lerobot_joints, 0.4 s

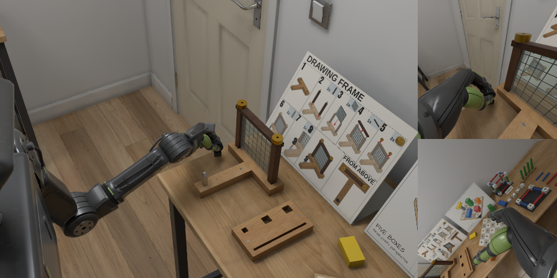R joints 9 72 9 130 -114 56 -69, 469 -267 349, 46 81 -37, 78 -57 -27, 96, tips 15 -12 123, 21 106 124, 4 106 125, -13 107 122, -28 104 102. L joints 14 13 13 94 -21 -61 81, 559 455 59, 62 0 -78, -17 -98 -13, 0, tips 15 -40 124, 24 -53 125, 6 -52 125, -9 -40 61, -21 -40 55. Torso joints 444. Base. Camera 199 -535 1052, 24 70 -68, 94 -33 -1
{"right_j1.pos": 8.8, "right_j2.pos": 72.1, "right_j3.pos": 9.2, "right_j4.pos": 130.5, "right_j5.pos": -114.0, "right_j6.pos": 55.6, "right_j7.pos": -68.6, "right_grip.pos": 100, "right_thumb_x.pos": 14.9, "right_thumb_y.pos": -12.0, "right_thumb_z.pos": 123.1, "right_index_x.pos": 21.1, "right_index_y.pos": 105.6, "right_index_z.pos": 124.2, "right_middle_x.pos": 3.9, "right_middle_y.pos": 106.3, "right_middle_z.pos": 125.3, "right_ring_x.pos": -12.5, "right_ring_y.pos": 106.7, "right_ring_z.pos": 121.6, "right_little_x.pos": -28.1, "right_little_y.pos": 104.4, "right_little_z.pos": 102.2, "left_j1.pos": 13.8, "left_j2.pos": 12.7, "left_j3.pos": 12.8, "left_j4.pos": 93.7, "left_j5.pos": -21.0, "left_j6.pos": -61.0, "left_j7.pos": 81.3, "left_grip.pos": 0, "left_thumb_x.pos": 14.9, "left_thumb_y.pos": -39.7, "left_thumb_z.pos": 123.6, "left_index_x.pos": 24.0, "left_index_y.pos": -52.7, "left_index_z.pos": 125.0, "left_middle_x.pos": 5.8, "left_middle_y.pos": -52.4, "left_middle_z.pos": 125.0, "left_ring_x.pos": -9.4, "left_ring_y.pos": -40.1, "left_ring_z.pos": 60.7, "left_little_x.pos": -20.9, "left_little_y.pos": -39.6, "left_little_z.pos": 54.9, "t1.pos": 444.0, "forward.pos": 0.0, "left.pos": 0.0, "turn_left.pos": 0.0}

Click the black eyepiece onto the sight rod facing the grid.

{"right_j1.pos": 8.8, "right_j2.pos": 72.1, "right_j3.pos": 9.1, "right_j4.pos": 130.5, "right_j5.pos": -114.0, "right_j6.pos": 55.6, "right_j7.pos": -68.6, "right_grip.pos": 100, "right_thumb_x.pos": 14.9, "right_thumb_y.pos": -12.0, "right_thumb_z.pos": 123.1, "right_index_x.pos": 21.1, "right_index_y.pos": 105.6, "right_index_z.pos": 124.3, "right_middle_x.pos": 3.9, "right_middle_y.pos": 106.3, "right_middle_z.pos": 125.3, "right_ring_x.pos": -12.6, "right_ring_y.pos": 106.7, "right_ring_z.pos": 121.6, "right_little_x.pos": -28.2, "right_little_y.pos": 104.3, "right_little_z.pos": 102.2, "left_j1.pos": 14.2, "left_j2.pos": 12.8, "left_j3.pos": 12.9, "left_j4.pos": 94.7, "left_j5.pos": -20.6, "left_j6.pos": -62.2, "left_j7.pos": 80.6, "left_grip.pos": 0, "left_thumb_x.pos": 16.2, "left_thumb_y.pos": -50.4, "left_thumb_z.pos": 119.7, "left_index_x.pos": 22.0, "left_index_y.pos": -46.7, "left_index_z.pos": 122.8, "left_middle_x.pos": 5.4, "left_middle_y.pos": -46.7, "left_middle_z.pos": 122.1, "left_ring_x.pos": -10.4, "left_ring_y.pos": -41.1, "left_ring_z.pos": 57.2, "left_little_x.pos": -20.8, "left_little_y.pos": -40.2, "left_little_z.pos": 53.1, "t1.pos": 444.0, "forward.pos": 0.0, "left.pos": 0.0, "turn_left.pos": 0.0}
